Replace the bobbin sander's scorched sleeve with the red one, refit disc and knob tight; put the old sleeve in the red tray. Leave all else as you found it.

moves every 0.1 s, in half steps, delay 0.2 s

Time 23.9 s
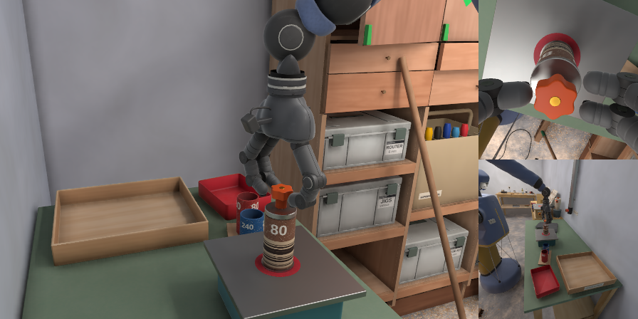C519 R519575416500600500447500585043t500465659i515531660m485531659e604450486

R501500498500606500500e468530529
R501498498500606500500
R502496496500604500500
R502496496500602500500e471530522
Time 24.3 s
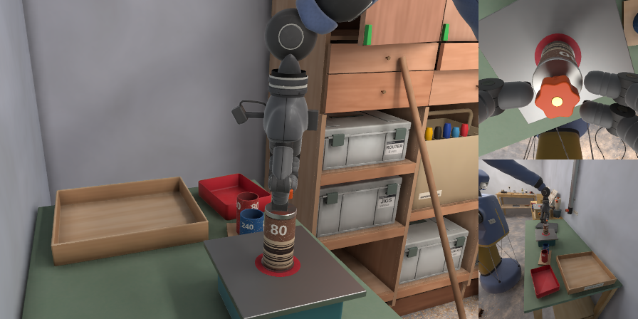C519 R519575416500600500522500597043t500466659i515532660m485531660e598456493

R502498496500600500500
R502498496500600500500
R501498498500600500500e474528516
R503498499501600498500
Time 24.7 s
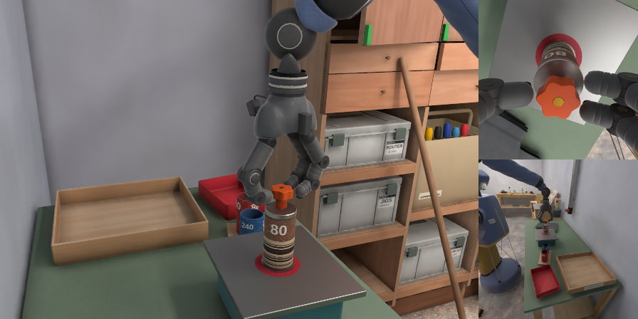C519 R519575415500600500583501555043t500466659i515532660m485531660e592462498

R504498497501600498500
R502498496500600500500e476528513
R502498496500602500500
R504498497500600500500
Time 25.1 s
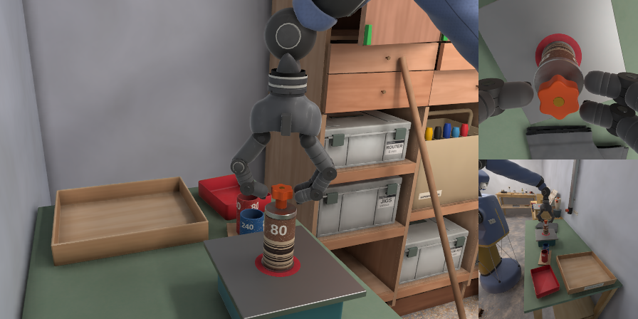C519 R519575415500600500599500484043t500466659i515532660m485531660e587468502

R501498498500600500500e478526509
R501498498500600500500
R504498497501600498500e481524506
R502498496500600500500
